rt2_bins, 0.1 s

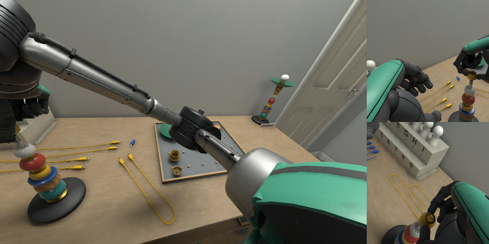R 528 46 263, 0 24 -97, 100 0 0, 12, tips 18 27 107, 18 63 108, 6 44 67, -10 42 59, -21 40 54. L 563 210 326, -22 -57 -79, -73 63 -26, 39, tips 15 -20 124, 21 -74 125, 4 -74 125, -12 -75 122, -28 -77 109. Base. Head -41 24. Camera 172 -60 474, 58 -60 -55, -64 -76 15

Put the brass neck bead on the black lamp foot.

0 128 128 127 128 128 128 231 128 128 128 128 128 128 128 128 128 128 128 128 128 128 128 128 128 128 128 128 128 151 128 128 128 128 128 128 128 128 128 128 128 128 128 128 128 128 128 128 128 128
